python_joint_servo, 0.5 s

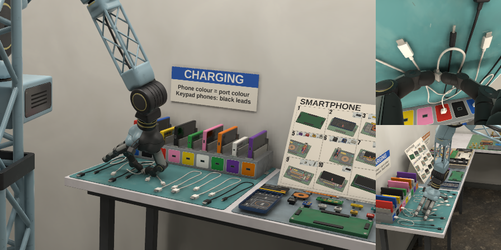R joints 1 62 -32 114 -70 -41 -10, 661 -236 10, 37 10 -92, 29 93 22, 9, tips 0 -18 158, 30 124 157, 0 14 161, -30 124 157. Torso joints 645. Camera -938 -542 495, 97 10 -20, 12 -99 5
arm.servo_j([0.021, 1.083, -0.553, 1.987, -1.229, -0.708, -0.173])
arm.gripper.move(0.009)
arm.move_thumb(0.000, -0.018, 0.158)
arm.move_index(0.030, 0.124, 0.157)
arm.move_middle(0.000, 0.014, 0.161)
arm.move_ring(-0.030, 0.124, 0.157)
torso.move(0.645)

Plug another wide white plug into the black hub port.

arm.servo_j([0.023, 1.085, -0.551, 1.985, -1.228, -0.710, -0.172])
arm.gripper.move(0.000)
arm.move_thumb(0.000, -0.011, 0.154)
arm.move_index(0.030, 0.111, 0.168)
arm.move_middle(0.000, 0.002, 0.154)
arm.move_ring(-0.030, 0.111, 0.167)
